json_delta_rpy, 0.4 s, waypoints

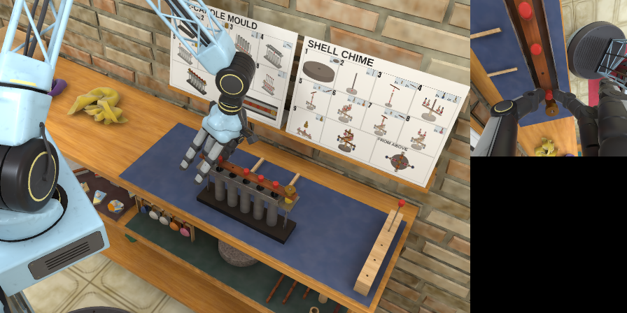R 568 56 202, -10 11 -99, -99 -14 8, 11, tips 0 -18 176, 30 102 174, 0 16 178, -30 102 174. Camera 79 -702 1078, 42 58 -70, 82 -57 1

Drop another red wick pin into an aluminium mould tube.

{"arm": {"position": {"x": 1.2, "y": -5.0, "z": 11.8}, "grip": 0.10, "thumb": {"thumb_x": 0.0, "thumb_y": -4.1, "thumb_z": -0.5}, "index": {"index_x": 0.0, "index_y": 3.6, "index_z": -2.0}, "middle": {"middle_x": 0.0, "middle_y": 3.5, "middle_z": -0.6}, "ring": {"ring_x": 0.0, "ring_y": 3.6, "ring_z": -2.0}}}
